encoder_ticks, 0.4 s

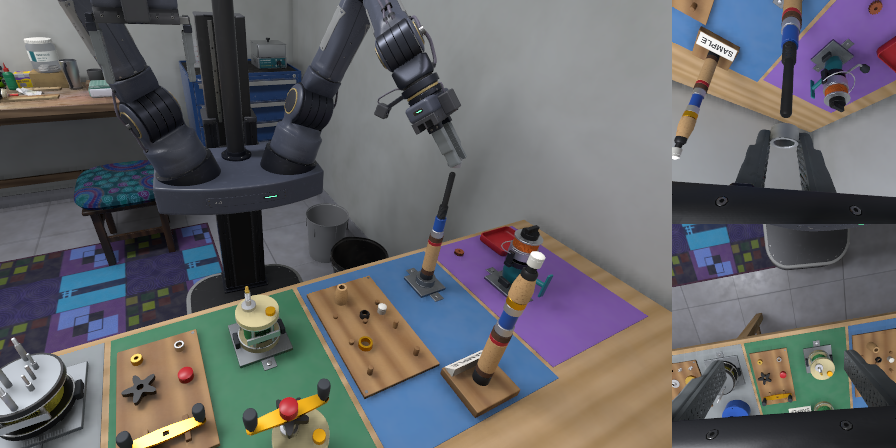R joints -29 5 0 83 -17 100 27, 364 -150 441, 0 0 -100, 0 100 0, 110. L joints 6 13 11 99 -64 51 70, 542 348 322, 52 38 -76, -59 81 0, 25. Torso joints 495. Base. Camera 1049 -100 583, -77 32 -56, 35 93 6
1723,2110,2047,2997,1850,3189,2353,110,2111,2196,2178,3172,1320,2629,2846,25,495,0,0,2048

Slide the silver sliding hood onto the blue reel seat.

1723,2110,2047,2997,1850,3189,2352,110,2112,2205,2171,3187,1302,2611,2868,1,495,0,0,2048
